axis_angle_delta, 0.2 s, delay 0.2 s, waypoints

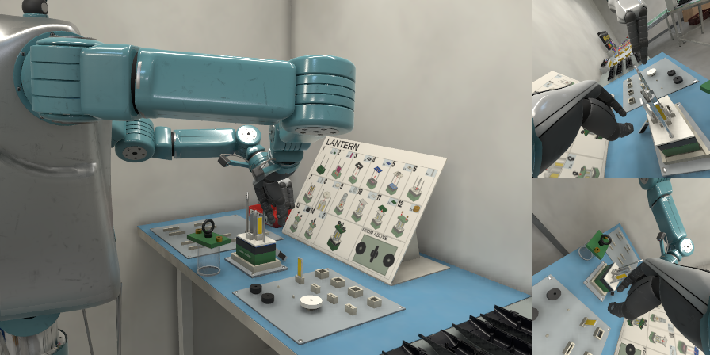R 485 -38 146, 26 -1 -97, 2 100 0, 14, tips 15 27 124, 15 68 126, 6 43 74. L 568 82 100, -9 -24 -97, -27 94 -21, 8, tips 15 -30 124, 15 -63 125, 7 -44 74. Base. Camera -88 -911 455, 52 83 -21, 85 -53 1

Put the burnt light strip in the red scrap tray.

right position: -0.1 0.0 -0.1; thumb: 0.0 -0.1 0.0; index: 0.1 0.0 0.0; middle: 0.0 0.0 0.0
left position: -0.5 -1.6 -3.6; rotation: 0.41 -0.47 -0.78 6.6; gripper: 0.8; thumb: 0.0 0.1 0.0; index: 0.0 0.0 0.0; middle: 0.0 0.0 0.0
base: 0.0 -0.1 0.0
